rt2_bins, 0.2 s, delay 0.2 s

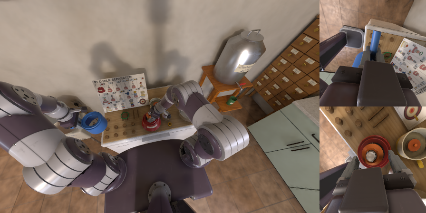R 395 -36 160, 19 40 -90, 89 -46 -1, 88. L 351 390 288, 1 0 -100, 100 1 1, 18. Base. Camera 10 -13 888, 52 -12 -84, -22 -98 0

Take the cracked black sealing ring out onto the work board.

0 128 128 128 128 128 128 16 128 128 128 128 128 128 255 128 128 128
